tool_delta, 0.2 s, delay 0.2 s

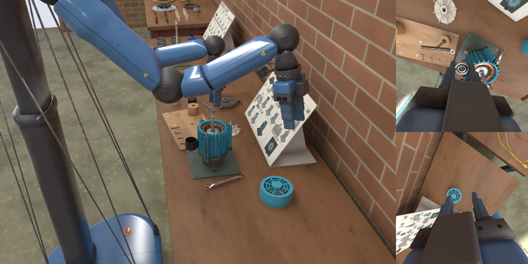R 251 524 848, 20 97 -17, -64 0 -77, 46. L 52 679 1254, 1 100 0, 39 0 -92, 31. Base. Camera 906, -1 55 84, 100 2 0

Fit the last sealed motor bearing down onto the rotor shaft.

R500500500 L460566467500499500490 B500500500
